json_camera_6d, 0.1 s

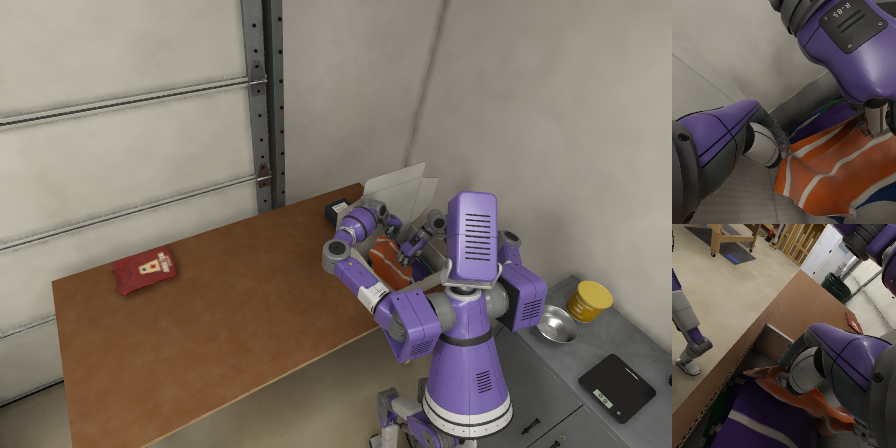R 292 163 1622, -7 71 70, -86 31 -40, 0, tips 16 43 122, 22 58 125, 4 57 124, -13 53 122. L 231 57 1693, -8 71 70, -86 31 -41, 0, tips 16 -49 121, 19 -58 125, 4 -51 123, -13 -51 121. Base. Camera 1390, 8 -71 -70
{"right": {"position": [0.292, 0.163, 1.622], "rotation": [0.503, 0.635, -0.586, -0.861, 0.310, -0.402], "gripper": 0.000, "thumb": [0.016, 0.043, 0.122], "index": [0.022, 0.058, 0.125], "middle": [0.004, 0.057, 0.124], "ring": [-0.013, 0.053, 0.122]}, "left": {"position": [0.231, 0.057, 1.693], "rotation": [0.506, 0.633, -0.585, -0.859, 0.307, -0.410], "gripper": 0.000, "thumb": [0.016, -0.049, 0.121], "index": [0.019, -0.058, 0.125], "middle": [0.004, -0.051, 0.123], "ring": [-0.013, -0.051, 0.121]}, "base": [0.000, 0.000, 0.000]}

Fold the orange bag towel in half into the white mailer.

{"right": {"position": [0.301, 0.169, 1.637], "rotation": [0.503, 0.635, -0.586, -0.861, 0.311, -0.401], "gripper": 0.000, "thumb": [0.017, 0.057, 0.115], "index": [0.021, 0.045, 0.120], "middle": [0.004, 0.052, 0.122], "ring": [-0.013, 0.053, 0.122]}, "left": {"position": [0.243, 0.064, 1.711], "rotation": [0.506, 0.635, -0.584, -0.859, 0.309, -0.409], "gripper": 0.000, "thumb": [0.020, -0.076, 0.104], "index": [0.020, -0.035, 0.115], "middle": [0.005, -0.045, 0.120], "ring": [-0.013, -0.052, 0.121]}, "base": [0.000, 0.000, 0.000]}
